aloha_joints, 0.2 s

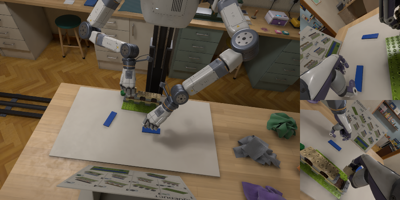R joints 8 38 -46 126 3 -77 52, 410 -139 112, 1 0 -100, 100 9 1, 0, tips 16 48 118, 22 56 122, 5 53 121, -11 43 56, -21 38 54. L joints 80 17 -124 78 62 -17 32, 565 -6 73, 0 0 -100, -58 81 0, 26, tips 16 -18 106, 16 -75 108, 6 -43 75, -10 -40 66, -21 -39 60. Torso joints 856. Base. Camera 1040 -44 851, -63 1 -78, -9 99 9
[1.391, 0.295, -2.166, 1.363, 1.090, -0.291, 0.563, 0.27, 0.016, -0.018, 0.106, 0.016, -0.075, 0.108, 0.006, -0.043, 0.075, -0.010, -0.040, 0.066, -0.021, -0.039, 0.060, 0.134, 0.664, -0.801, 2.203, 0.045, -1.337, 0.910, 0.00, 0.016, 0.048, 0.118, 0.022, 0.056, 0.122, 0.005, 0.053, 0.121, -0.011, 0.043, 0.056, -0.021, 0.038, 0.054, 0.856, 0.000, 0.000, 0.000]

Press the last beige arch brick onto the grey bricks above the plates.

[1.390, 0.294, -2.165, 1.363, 1.089, -0.292, 0.564, 0.27, 0.016, -0.018, 0.106, 0.016, -0.076, 0.108, 0.006, -0.043, 0.075, -0.010, -0.040, 0.066, -0.021, -0.039, 0.060, 0.131, 0.711, -0.768, 2.247, 0.068, -1.337, 0.906, 0.00, 0.018, 0.055, 0.114, 0.022, 0.051, 0.120, 0.005, 0.051, 0.119, -0.011, 0.043, 0.055, -0.021, 0.038, 0.055, 0.856, 0.000, 0.000, 0.000]
